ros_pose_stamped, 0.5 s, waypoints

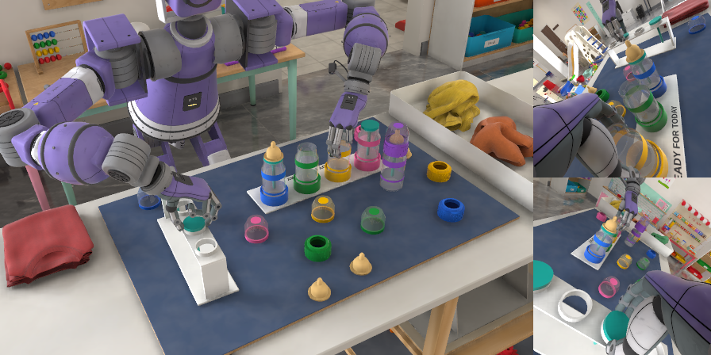R 503 -180 130, 0 0 -100, 8 100 0, 39, tips 15 18 124, 24 72 126, 6 72 126, -10 40 60. L 390 257 105, 0 -1 -100, -58 82 -1, 51, tips 15 -12 125, 24 -79 126, 7 -77 126, -10 -43 56. Base. Camera 1331 -419 841, -73 36 -58, 47 88 -4
right_pose: {position: {x: 0.5026, y: -0.1805, z: 0.1296}, orientation: {x: 0.041, y: 0.999, z: 0.002, w: 0.002}}
right_gripper: {position: 0.0394}
right_thumb: {thumb_x: 0.0152, thumb_y: 0.0177, thumb_z: 0.1244}
right_index: {index_x: 0.0236, index_y: 0.0722, index_z: 0.1256}
right_middle: {middle_x: 0.0065, middle_y: 0.0720, middle_z: 0.1255}
right_ring: {ring_x: -0.0098, ring_y: 0.0400, ring_z: 0.0598}
left_pose: {position: {x: 0.3903, y: 0.2568, z: 0.1051}, orientation: {x: -0.303, y: 0.953, z: -0.003, w: 0.001}}
left_gripper: {position: 0.0510}
left_thumb: {thumb_x: 0.0149, thumb_y: -0.0121, thumb_z: 0.1246}
left_index: {index_x: 0.0241, index_y: -0.0786, index_z: 0.1257}
left_middle: {middle_x: 0.0067, middle_y: -0.0774, middle_z: 0.1257}
left_ring: {ring_x: -0.0101, ring_y: -0.0427, ring_z: 0.0558}
base: {forward: 0.0000, left: 0.0000, turn_left: 0.000}

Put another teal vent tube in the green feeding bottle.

right_pose: {position: {x: 0.5031, y: -0.1807, z: 0.1898}, orientation: {x: -0.008, y: 1.000, z: 0.001, w: -0.001}}
right_gripper: {position: 0.0245}
right_thumb: {thumb_x: 0.0162, thumb_y: 0.0314, thumb_z: 0.1224}
right_index: {index_x: 0.0227, index_y: 0.0648, index_z: 0.1244}
right_middle: {middle_x: 0.0064, middle_y: 0.0655, middle_z: 0.1240}
right_ring: {ring_x: -0.0098, ring_y: 0.0410, ring_z: 0.0573}
left_pose: {position: {x: 0.3904, y: 0.2567, z: 0.1051}, orientation: {x: -0.303, y: 0.953, z: -0.003, w: 0.001}}
left_gripper: {position: 0.0542}
left_thumb: {thumb_x: 0.0149, thumb_y: -0.0098, thumb_z: 0.1246}
left_index: {index_x: 0.0243, index_y: -0.0807, index_z: 0.1256}
left_middle: {middle_x: 0.0065, middle_y: -0.0794, middle_z: 0.1257}
left_ring: {ring_x: -0.0101, ring_y: -0.0423, ring_z: 0.0560}
base: {forward: -0.0001, left: 0.0000, turn_left: 0.000}
